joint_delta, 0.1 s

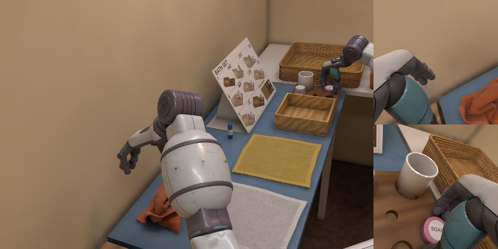R joints -5 63 58 99 50 -76 35, 479 -866 842, 0 0 -100, 64 -77 0, 60, tips 21 17 153, 30 98 154, 5 98 154. L joints 109 39 -48 101 52 -98 44, 837 185 1034, 0 0 -100, -100 0 0, 119, tips 22 14 152, 30 -130 154, 6 -130 154. Torso joints 300. Camera 343 943 1693, 38 -77 -50, -91 -40 -8

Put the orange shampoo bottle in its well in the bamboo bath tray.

R501502510503503489497501t500500500i500500500m500500500
